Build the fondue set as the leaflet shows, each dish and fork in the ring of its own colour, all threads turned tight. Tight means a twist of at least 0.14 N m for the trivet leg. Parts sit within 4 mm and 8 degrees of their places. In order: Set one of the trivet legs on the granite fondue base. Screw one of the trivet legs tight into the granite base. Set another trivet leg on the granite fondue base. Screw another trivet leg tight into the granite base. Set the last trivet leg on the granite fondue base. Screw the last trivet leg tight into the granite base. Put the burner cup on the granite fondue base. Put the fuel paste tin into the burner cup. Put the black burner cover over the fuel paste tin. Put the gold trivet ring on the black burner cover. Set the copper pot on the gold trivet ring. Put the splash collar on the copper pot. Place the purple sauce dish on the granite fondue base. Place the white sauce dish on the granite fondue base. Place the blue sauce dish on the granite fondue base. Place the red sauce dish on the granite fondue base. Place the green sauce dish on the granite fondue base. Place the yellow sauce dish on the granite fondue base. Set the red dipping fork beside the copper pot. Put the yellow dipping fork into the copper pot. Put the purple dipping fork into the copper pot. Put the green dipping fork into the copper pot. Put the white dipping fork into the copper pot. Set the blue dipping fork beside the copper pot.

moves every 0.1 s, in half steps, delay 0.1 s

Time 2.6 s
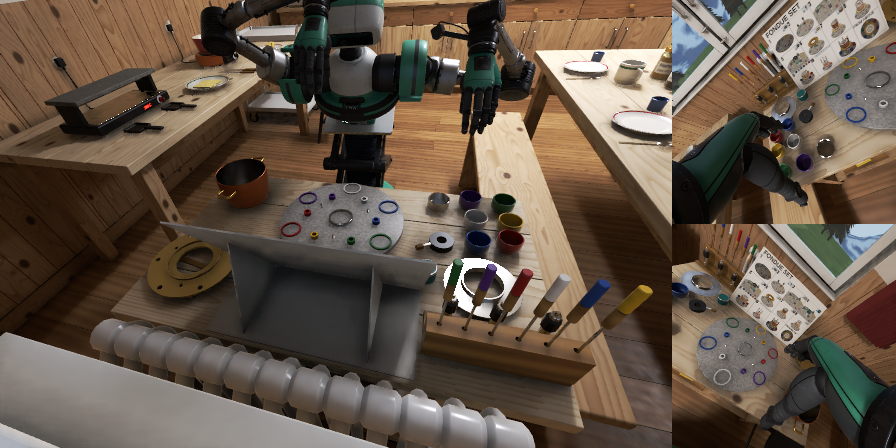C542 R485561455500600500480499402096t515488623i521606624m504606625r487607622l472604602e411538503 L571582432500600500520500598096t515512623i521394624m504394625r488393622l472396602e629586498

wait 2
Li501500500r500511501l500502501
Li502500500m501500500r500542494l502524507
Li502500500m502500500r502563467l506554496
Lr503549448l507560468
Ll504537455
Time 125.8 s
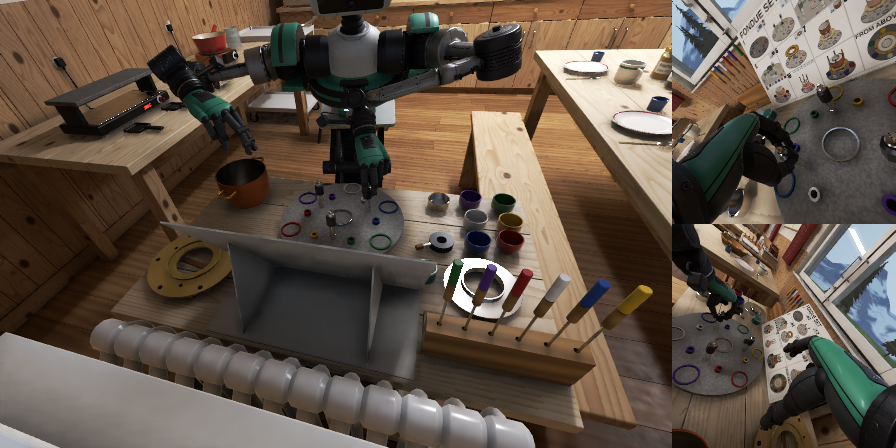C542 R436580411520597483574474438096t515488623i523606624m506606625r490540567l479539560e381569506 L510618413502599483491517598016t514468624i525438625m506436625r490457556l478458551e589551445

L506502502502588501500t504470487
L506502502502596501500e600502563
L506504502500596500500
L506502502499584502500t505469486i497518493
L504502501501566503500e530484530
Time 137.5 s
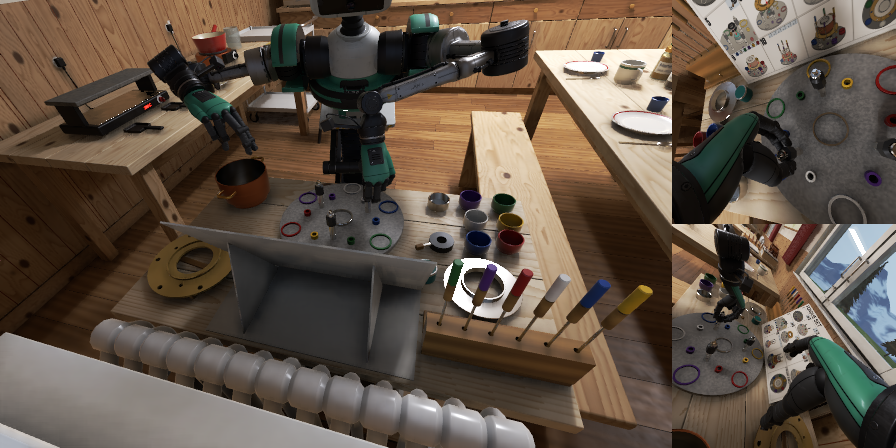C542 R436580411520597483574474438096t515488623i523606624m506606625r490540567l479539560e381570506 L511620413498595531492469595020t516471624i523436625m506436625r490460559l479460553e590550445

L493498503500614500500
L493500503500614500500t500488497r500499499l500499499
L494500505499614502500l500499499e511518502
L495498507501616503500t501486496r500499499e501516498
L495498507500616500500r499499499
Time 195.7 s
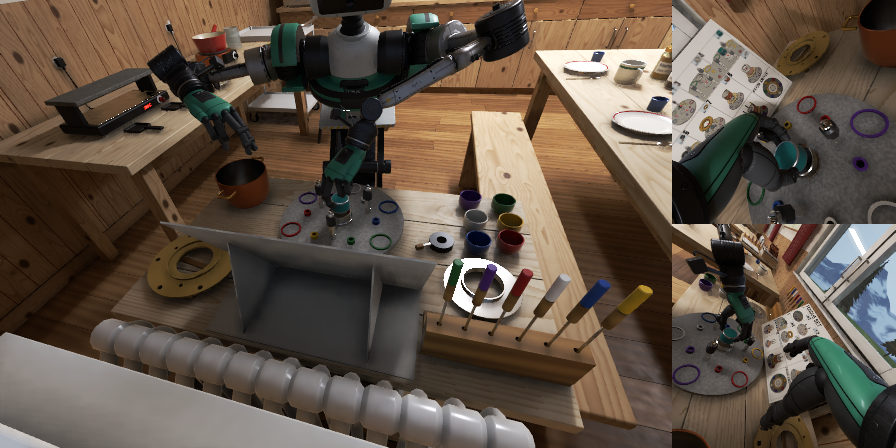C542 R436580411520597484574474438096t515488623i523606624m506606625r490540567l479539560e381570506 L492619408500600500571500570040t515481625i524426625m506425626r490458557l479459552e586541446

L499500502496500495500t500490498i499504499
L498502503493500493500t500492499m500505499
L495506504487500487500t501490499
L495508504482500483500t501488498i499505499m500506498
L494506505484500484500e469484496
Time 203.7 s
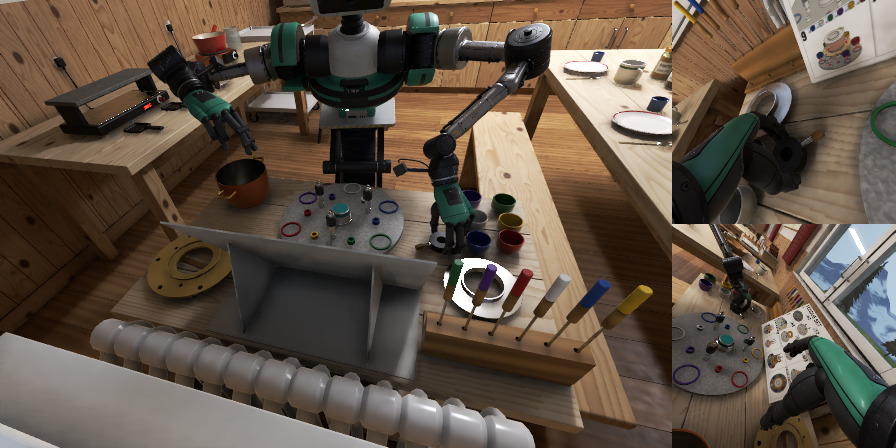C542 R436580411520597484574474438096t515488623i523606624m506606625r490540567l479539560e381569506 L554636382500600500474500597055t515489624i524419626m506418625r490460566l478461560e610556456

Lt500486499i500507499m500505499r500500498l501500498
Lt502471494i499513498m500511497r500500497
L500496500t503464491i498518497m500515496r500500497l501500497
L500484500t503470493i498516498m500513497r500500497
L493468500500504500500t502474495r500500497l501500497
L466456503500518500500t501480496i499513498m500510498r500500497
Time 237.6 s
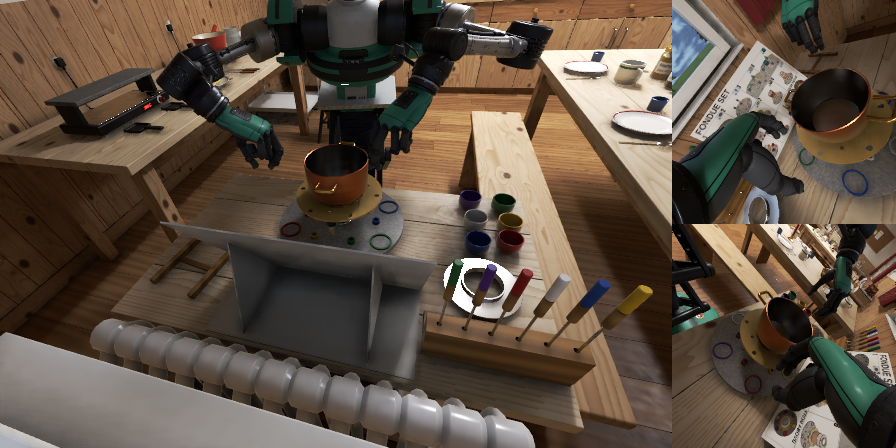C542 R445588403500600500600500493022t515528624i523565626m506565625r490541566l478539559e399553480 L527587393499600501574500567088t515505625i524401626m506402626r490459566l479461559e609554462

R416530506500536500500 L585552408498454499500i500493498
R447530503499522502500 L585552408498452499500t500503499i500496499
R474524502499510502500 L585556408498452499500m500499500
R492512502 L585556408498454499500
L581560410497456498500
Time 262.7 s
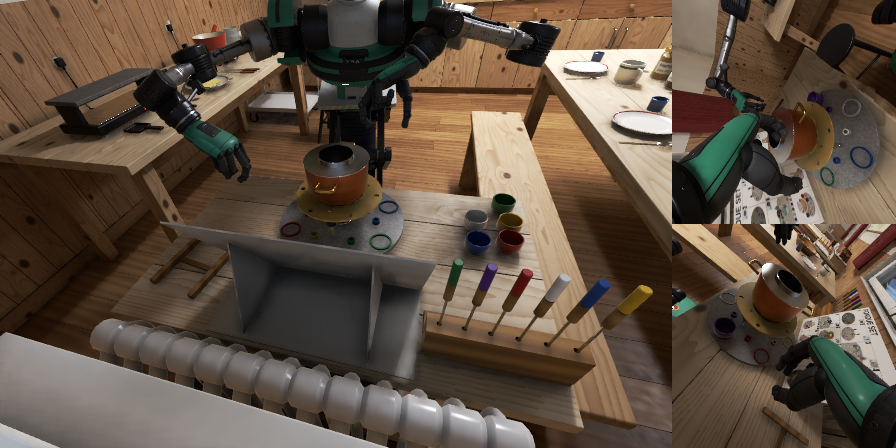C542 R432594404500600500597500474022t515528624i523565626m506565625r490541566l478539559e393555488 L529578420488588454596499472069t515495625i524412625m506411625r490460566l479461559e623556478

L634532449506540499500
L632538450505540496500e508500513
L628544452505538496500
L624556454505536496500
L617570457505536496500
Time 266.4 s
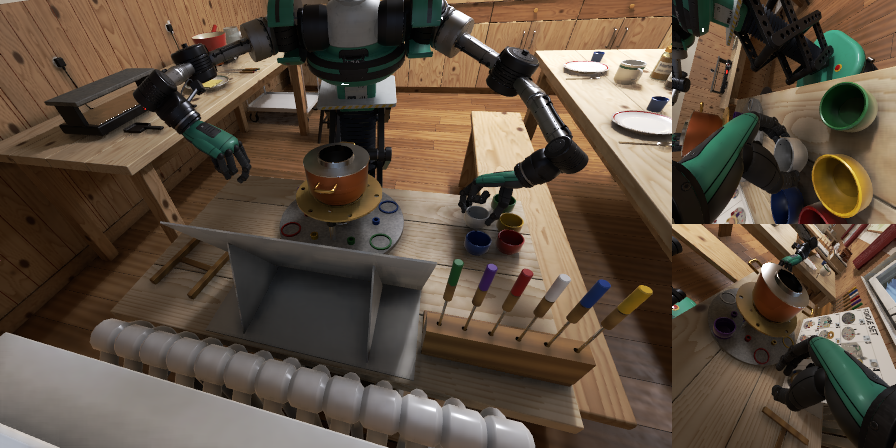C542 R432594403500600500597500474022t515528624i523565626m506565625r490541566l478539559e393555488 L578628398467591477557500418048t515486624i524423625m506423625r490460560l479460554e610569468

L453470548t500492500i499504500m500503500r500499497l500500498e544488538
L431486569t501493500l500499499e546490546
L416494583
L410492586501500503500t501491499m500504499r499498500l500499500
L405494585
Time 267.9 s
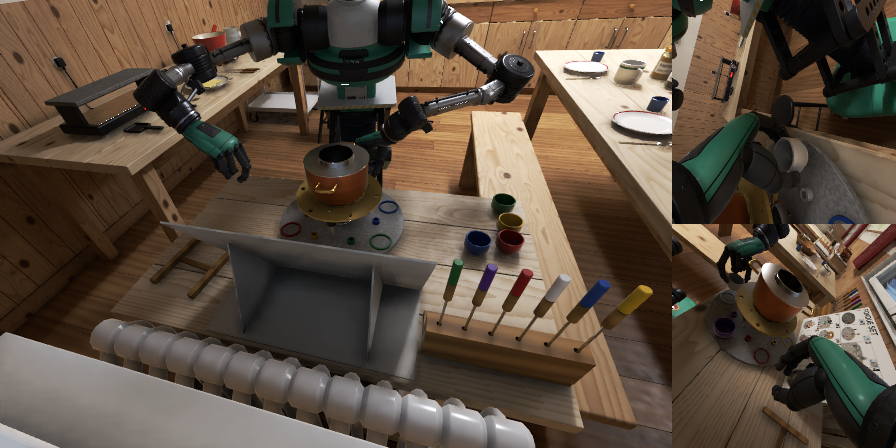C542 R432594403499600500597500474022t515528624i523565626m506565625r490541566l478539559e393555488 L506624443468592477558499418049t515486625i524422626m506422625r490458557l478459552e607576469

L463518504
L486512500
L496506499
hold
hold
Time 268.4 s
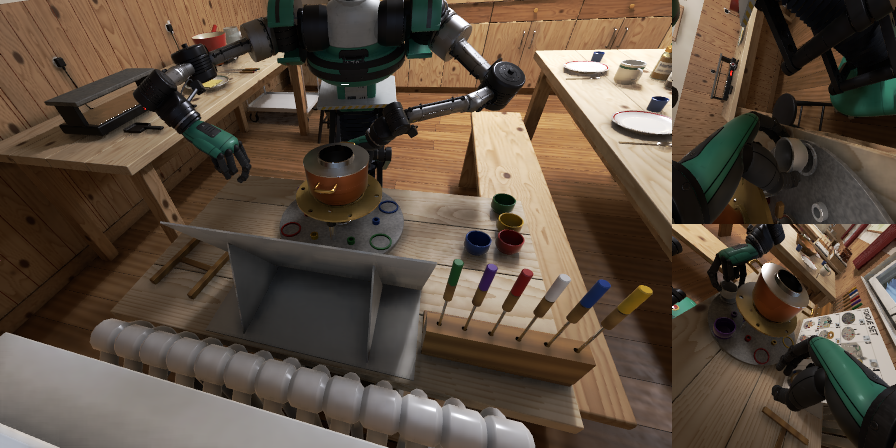C542 R432594404500600500597500474022t515528624i523565626m506565625r490541566l478539559e393555488 L501626443467591476558500418049t515486625i524422626m506422625r490458557l478459552e604578467

hold
L502506494
L501514488
L500518490
L499516494
hold
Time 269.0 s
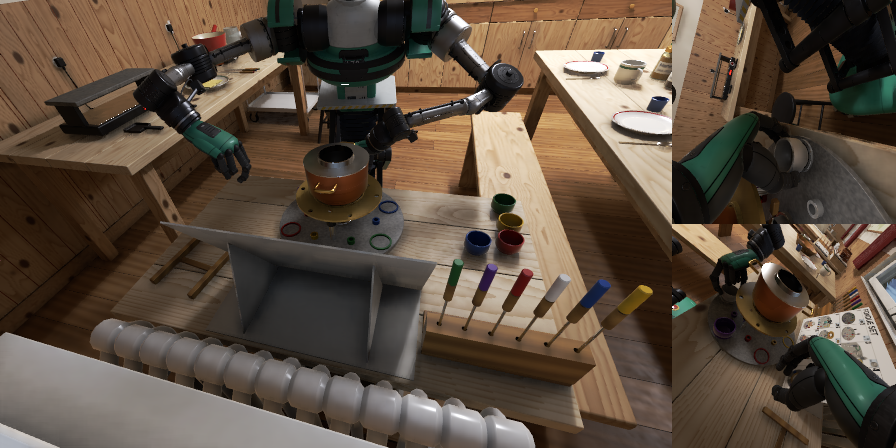C542 R432594403500600500597500474022t515528624i523565626m506565625r490541566l478539559e393555488 L501630441467591476557500418049t515486625i524422626m506422625r490458557l478459552e603580467

hold
L502500501
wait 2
Lt500494499i500504499m500503499
Lt500498500i500501500m500501500
Lt500501500i500499500m500499500
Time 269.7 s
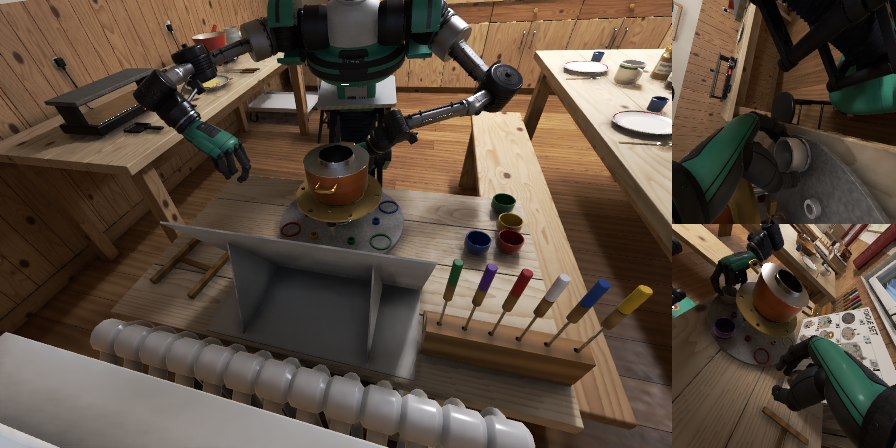C542 R432594404500600500597500474022t515528624i523565626m506565625r490541566l478539559e393555488 L501630441467591476558500418050t515487624i524422625m506422625r490458557l478459552e603580468

L500500500t500501500i500498500m500499500
Lt500502500i500498500m500498500
Lt500502500i500497500m500497500
Lt500505500i500494500m500494500r500501501l500500501
Li500493500m500493500r500501502l500500503
Lr500502506
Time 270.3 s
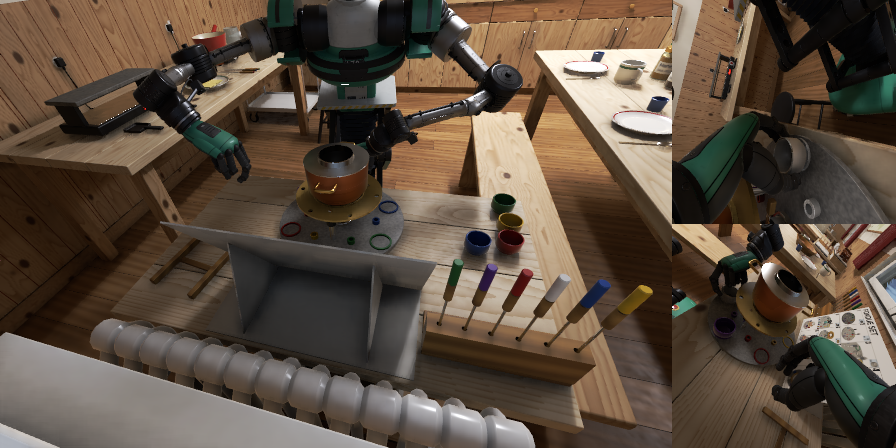C542 R432594403500600500597500474022t515528624i523565626m506565625r490541566l478539559e393555488 L501630441467591476558500418060t515491624i524416626m506416626r490458558l478459553e603580468

Li500498500m500498500l500500503
L502496501r500500504l501502503
L507484505r500500503l501502503
L512468508500498500500t500502500i500498500m500498500l501501503
L524454511504492498500r500500502l500500502
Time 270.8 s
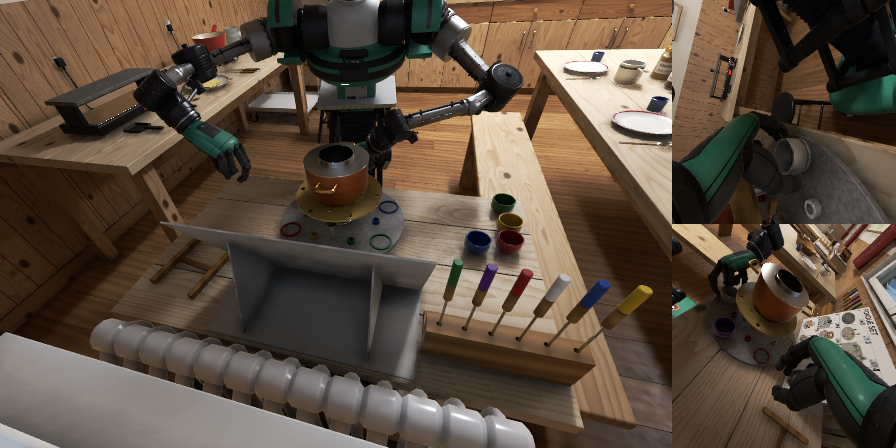C542 R432594403500600500597500474022t515528624i523565626m506565625r490541566l478539559e393555488 L502628442467591476558499418066t515493624i524413626m506413626r490460565l479461558e604579468

L540450508505484496500
L572464491508472491500
L600484471511460488500e566456545
L615496460515448486500e568452554
L615500455519442486500e558456554
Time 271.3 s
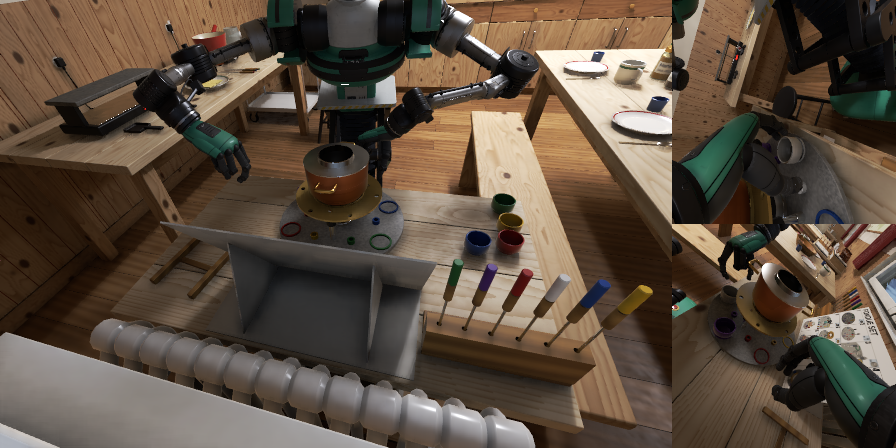C542 R432594404500600500597500474022t515528624i523565626m506565625r490541566l478539559e393555488 L520620439479595476576500434069t515495624i524411626m506411625r490460566l479461560e619569477

L609504451522438489500e545464548
L601502441521436490500e533468537
L592504432523436491500
L585502425523436494500
L578504418524438497500
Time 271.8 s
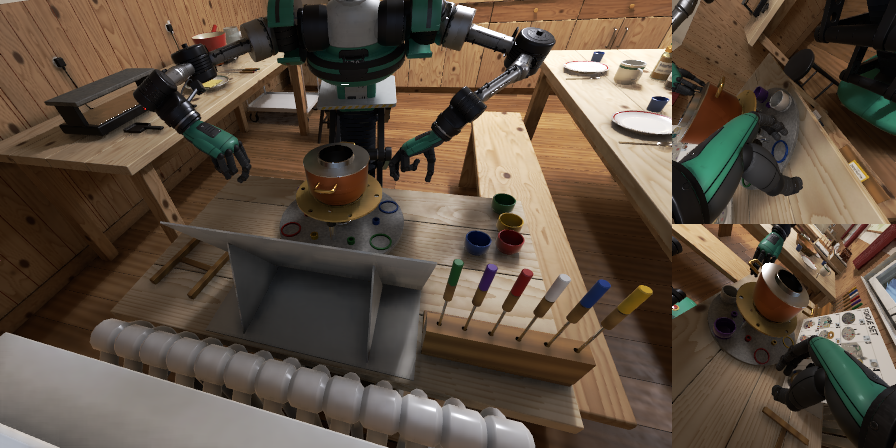C542 R432594404500600500597500474022t515528624i523565626m506565625r490541566l478539559e393555488 L547621425498599489599501485069t515495624i524411626m506411625r490460566l479461560e626562485

L572504409523438499500
L565504402522436503500
L561504394521436505500
L556504386520440506500
L551504383518444510500e456510443
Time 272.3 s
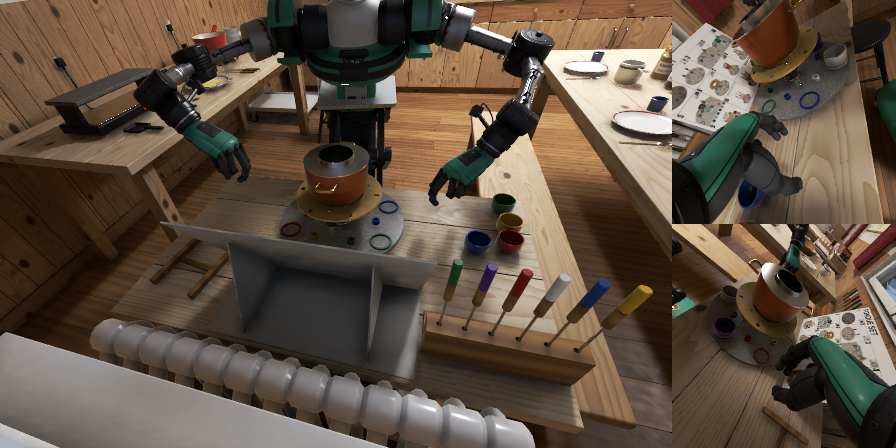C542 R432594404499600500597500474022t515528624i523565626m506565625r490541566l478539559e393555488 L565621401495599510591500541069t515495624i524411626m506411625r490460566l479461560e621565478

L546504391513452509500
L540504403508462506500
L527504429505476503500
L517502454502486501500
L507500476500494500500
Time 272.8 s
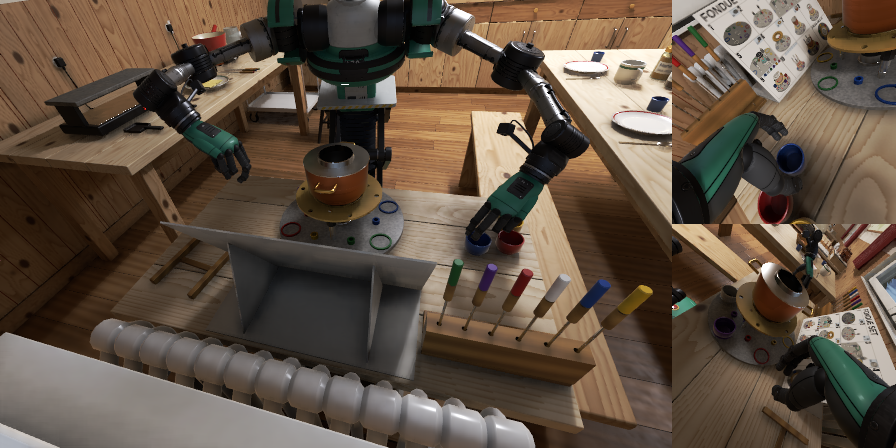C542 R432594403499600500597501474022t515528624i523565626m506565625r490541566l478539559e393555488 L575622377483597517572500570069t515495624i524411626m506411625r490460566l479461560e609566465

L501500491
hold
hold
hold
L499512502
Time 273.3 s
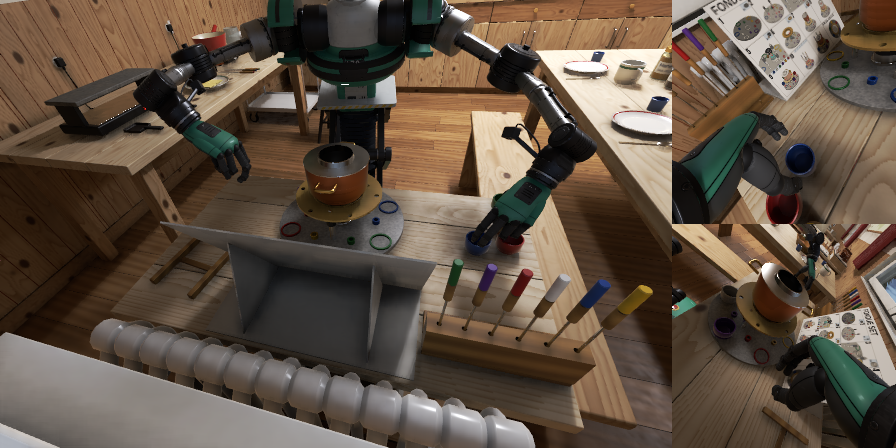C542 R432594404500600500597500474022t515528624i523565626m506565625r490541566l478539559e393555488 L575622375483597517571500571069t515495624i524411626m506411625r490460566l479461560e608566464

L495524504
L491536506
L490542508t500498500i500502500m500502500
L493538507t500495500
L494528505t501487500i499506500m500506499r500500498l500500498
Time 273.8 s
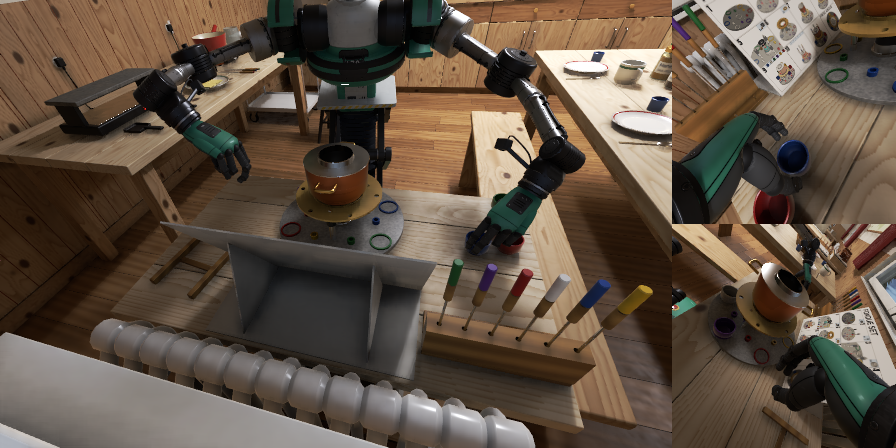C542 R432594403500600500597500474022t515528624i523565626m506565625r490541566l478539559e393555488 L573631376483597517571500571066t515493624i524413626m506413626r490460566l479461560e606570465

L498514503t500496500i500504500m500504500r499500500l501500500
Lt500496500i500504500m500505500r500500501
Lt499504500i500504500m500505500r500500501l500500501
L500500500t500503500i500505500m500505500
Lt500500499i500501500m500501500
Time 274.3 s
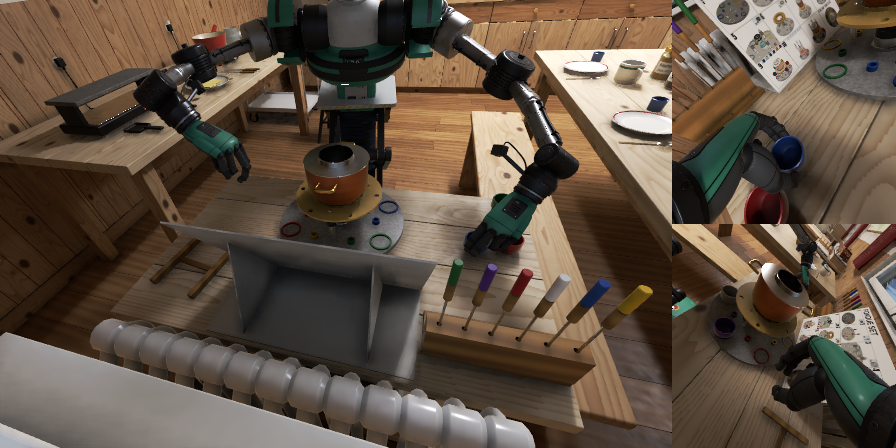C542 R432594404500600500597500474022t515528624i523565626m506565625r490541566l478539559e393555488 L573633377483597517571500571054t515489625i524420626m506420625r490460566l479461560e606571465

Lt501484498i500506499m500506499r500500498l500500499
Lt502469494i499513498m500512497r500500497l501500497
Lt502468493i499515498m500515496r500500497
Lt502479496i499512498m500511497r500500497l501499497
L500496500t501483497i499509499m500508498r500500497
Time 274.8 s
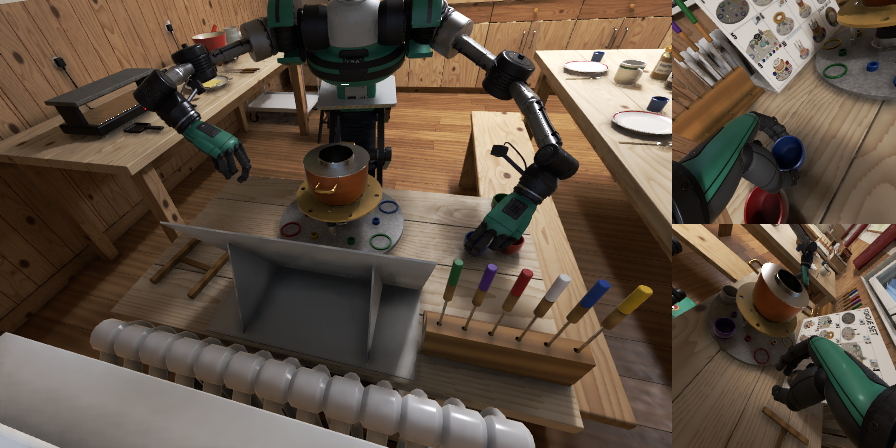C542 R432594403500600500597500474022t515528624i523565626m506565625r490541566l478539559e393555488 L573633377483597517571500571047t515483624i524421625m506422625r490460563l479460556e606571465

L500480500t501489499i499506500m500506499r500500497l500500498
L498464503t501492499i499504499m500504499r500500497l500500498
L485454514500496500500t501495500i499503500m500502500l500500498
L468456529500490500500t501496500i499502500r500499498l500499498e545478533
L444470554500480500500e560476551
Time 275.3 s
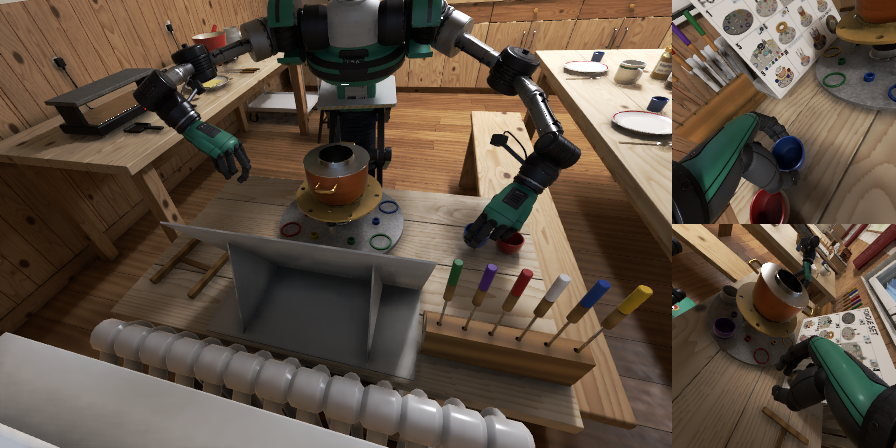C542 R432594403500600500597500474022t515528624i523565626m506565625r490541566l478539559e393555488 L571626378483597517569500572049t515485624i524420625m506421625r490460559l479460553e609569467

L425484574500468500500t501493499i500504499m500504499l500499499e561476559
L413494588499460502500t501491499i500505499r499499499l500499499e552476558
L407492589501456503500m500504499e539482546
L405494590502454504500t500489499i499507500m500506499r500499499e521502534
L403496589502452504500r500499499l500500499e506518519
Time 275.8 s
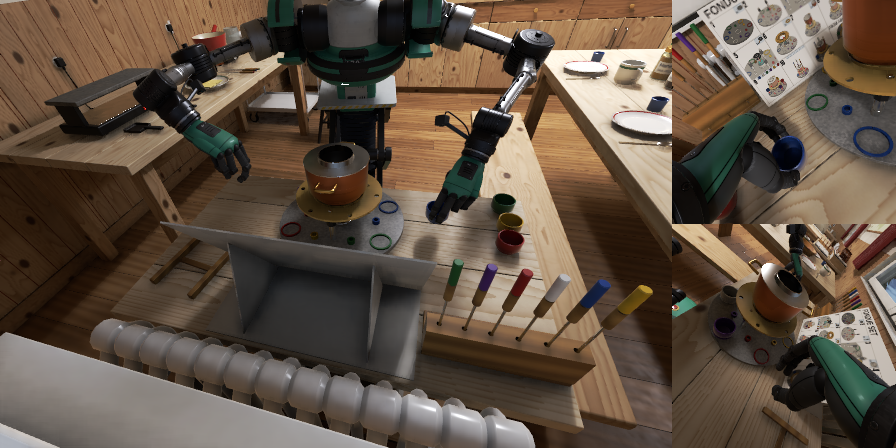C542 R432594404500600500597500474022t515528624i523565626m506565625r490541566l478539559e393555488 L551623398479597510543500590048t515485624i524421625m506422625r490458557l478458552e623563480

L407496582501454503500
L413504574499462502500
L431508555499472502500t501492499i500504499m500503499r500499499
L453514533502482501500t501493499i500503499r500499500l501500501
L474514514t501494500i500502500m500502500r500500502l501501502
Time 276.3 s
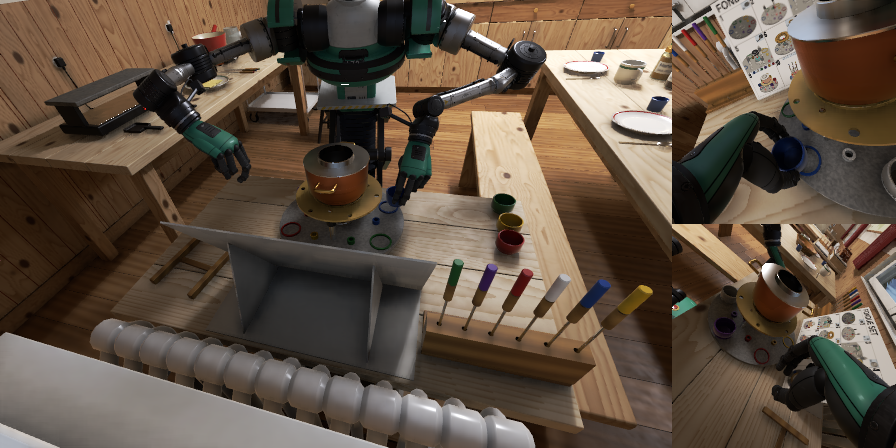C542 R432594404500600500597500474022t515528624i523565626m506565625r490541566l478539559e393555488 L529625416476597502510500600048t515485625i524421625m506422625r490457556l478458551e619572480

L489508505t501494499i499503500r500501502
L499502502500500500500t501491499i499505500m500504500
Lm500505499r500500499l500499499
hold
hold
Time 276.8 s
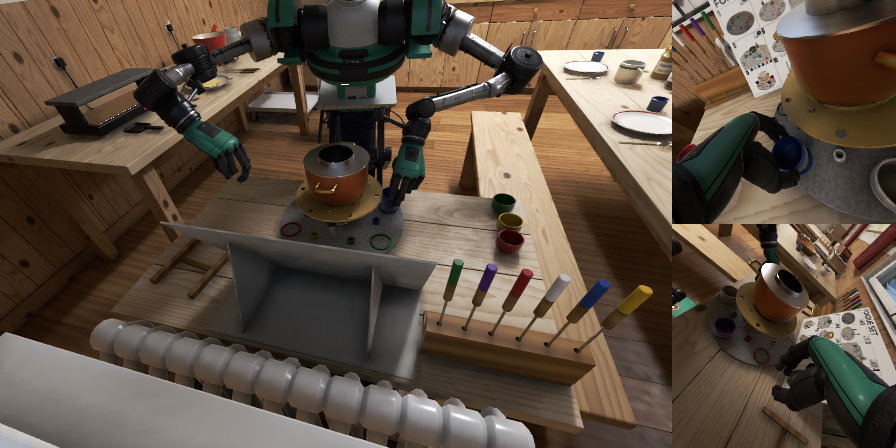C542 R432594404500600500597500474022t515528624i523565626m506565625r490541566l478539559e393555488 L528626417476597502509500600048t515485624i524421626m506422625r490458557l478458552e619573479

L496506499499500494500t500492499m500503499
L491514499498500492500t500493499
L493518500500500493500i500504499
L497518501t500492499
Lt501491499i500504499m500504499
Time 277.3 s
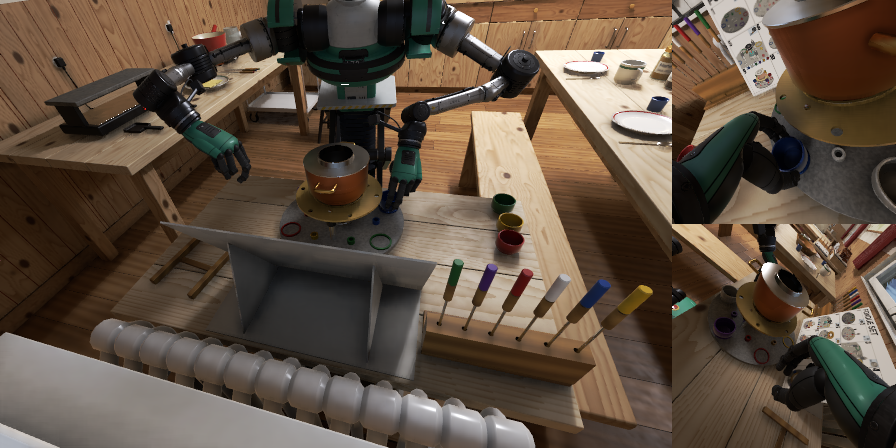C542 R432594403500600500597500474022t515528624i523565626m506565625r490541566l478539559e393555488 L527630416480598502509500600048t515485624i524421625m506422625r490458557l478458552e616575478

L500504500t501490499i499505500
Lt501489499m500505499r500499499
Li499506500l500500499
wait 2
Lt500495500i500503500m500502500
Lt500499500i500499500m500499500l500500501
Lt500501500
Lt500501500i500498500m500498500
Lt500502500i500498500m500498500
Lt500503500i500497500m500497500
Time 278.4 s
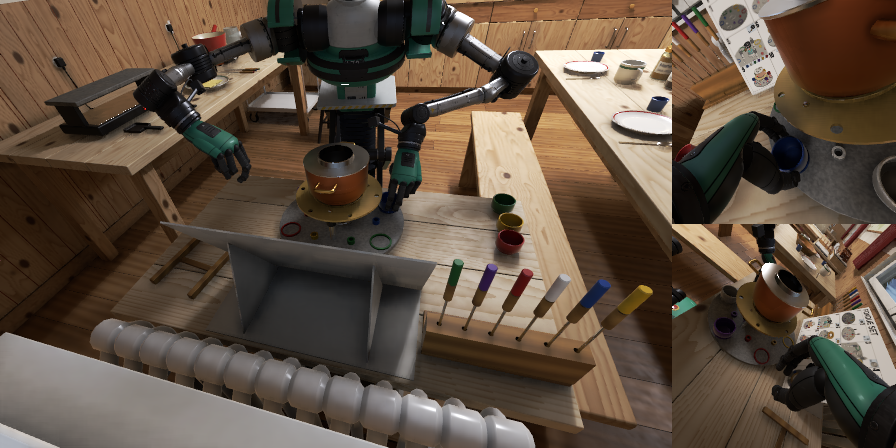C542 R432594404500600500597500474022t515528624i523565626m506565625r490541566l478539559e393555488 L527630416480598502509500600052t515487624i524419626m506420625r490457556l478458552e616575478

Lt500507500i500494500m500493500r500502503l501502502
Lt500505500r500501503l500501502
Lr500502507l501503504
Lt500501500l501501505
R500490500 L500490500r500500503
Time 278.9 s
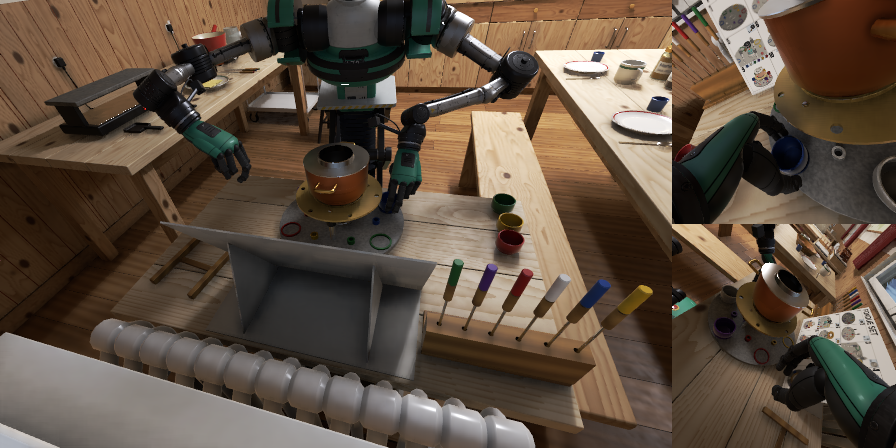C542 R432594404500600500597500474022t515528624i523565626m506565625r490541566l478539559e393555488 L527630416480598502509500600064t515493624i524413626m506414625r490459562l478461555e616575478

R500474500 L504474501r500500502l500499503
R500450500 L520464492499504497500t500502500i500498500m500498500r500500502l500500502
R502424501 L541468479499514494500
R502410501 L564480466496528488500
R503406499e506464487 L582490454495544479500
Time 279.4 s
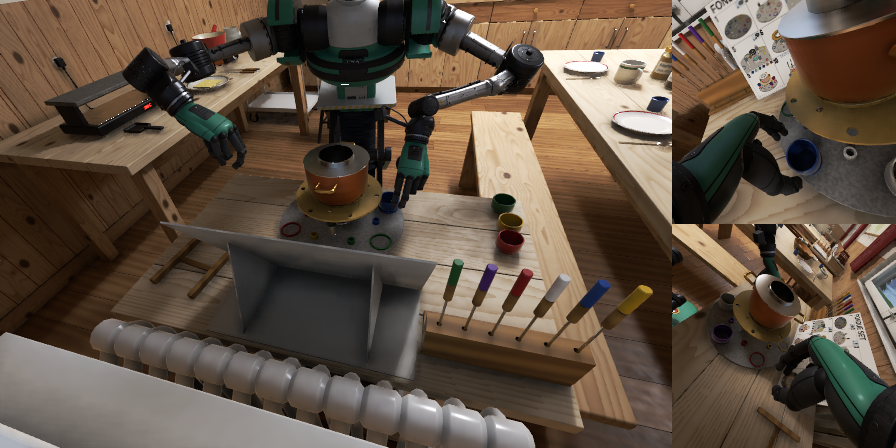C542 R432580404500600500597500474022t515528624i523565626m506565625r490541566l478539559e393551486 L535624413485599503519500598068t515495624i524412626m506412625r490459566l479461559e620569480

R501420498 L590496450493556475500
R500442500 L587498451490560476500
R500466500 L582498454485562475500
R500484500 L577498458481562478500
L576498460480562479500
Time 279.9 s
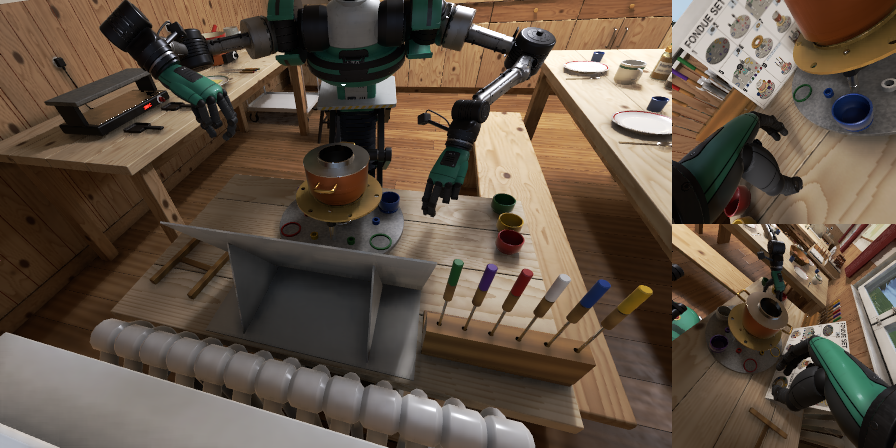C542 R432567404499600500597501474022t515528624i523565626m506565625r490541566l478539559e395546484 L555623401505600497561500579068t515495624i524412626m506412625r490459566l479461559e625563483

L578500461479562481500
L582500459477562484500
L587500458475562487500
L590502457476560489500e496502495
L587502458477554491500e492506487
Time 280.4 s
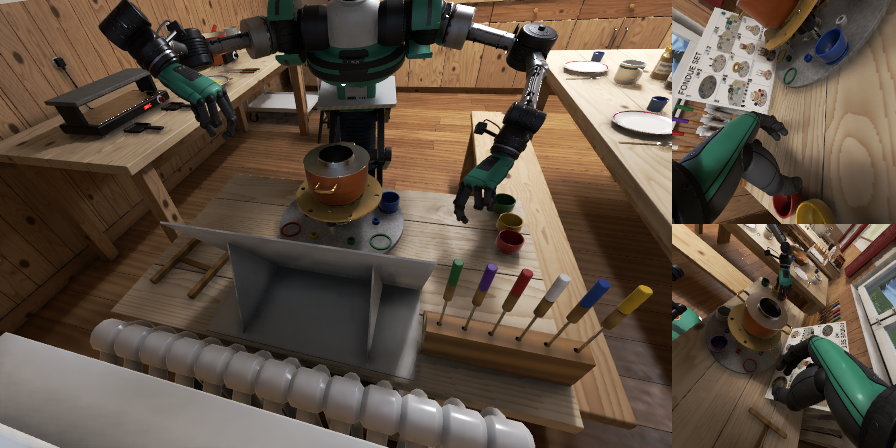C542 R432567404499600500597501474022t515528624i523565626m506565625r490541566l478539559e395545484 L579623389509595470595500530068t515495624i524412626m506412625r490459566l479461559e626561484

L574500463482540495500
L553502473488526497500
L531500483494514498500
R499498502 L515498493
hold
